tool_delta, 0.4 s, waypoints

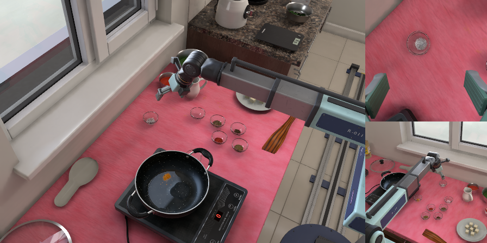R 0 917 962, -36 91 22, 86 24 44, 96. Camera 1095, 4 74 67, 100 -6 0

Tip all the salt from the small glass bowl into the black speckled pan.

R471504583500502432500
